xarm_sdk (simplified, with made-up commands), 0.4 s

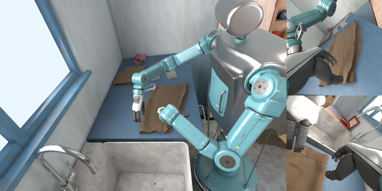R 554 -26 937, 0 -4 -100, 44 90 -3, 45, tips 15 17 124, 21 77 125, 4 77 125. L 423 30 924, 3 -13 -99, -25 96 -13, 45, tips 15 -17 124, 21 -77 126, 4 -77 125. Base. Camera 457 686 1634, 6 -79 -61, -98 5 -17
right.set_servo_cartesian([553.9, -25.5, 937.5, -178.1, 1.0, 153.7])
right.set_gripper_position(398)
right.move_thumb(15.0, 16.9, 124.2)
right.move_index(21.0, 76.9, 125.4)
right.move_middle(4.3, 76.7, 125.1)
left.set_servo_cartesian([423.3, 29.5, 924.3, -172.3, 0.0, -165.1])
left.set_gripper_position(401)
left.move_thumb(15.1, -16.8, 124.2)
left.move_index(21.2, -76.9, 125.6)
left.move_middle(4.1, -77.2, 125.4)
base.move(0.0, 0.0, 0.0)

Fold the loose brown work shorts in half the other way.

right.set_servo_cartesian([559.6, -5.0, 914.6, -176.0, 0.1, 165.7])
right.move_thumb(15.3, 16.7, 124.5)
right.move_index(21.0, 77.1, 125.5)
right.move_middle(4.4, 76.4, 125.4)
left.set_servo_cartesian([420.3, 26.0, 915.8, -172.3, 0.0, -163.3])
left.set_gripper_position(400)
left.move_thumb(14.9, -16.1, 124.3)
left.move_index(21.3, -77.2, 125.6)
left.move_middle(4.4, -76.6, 125.3)
base.move(0.1, 0.0, 0.0)
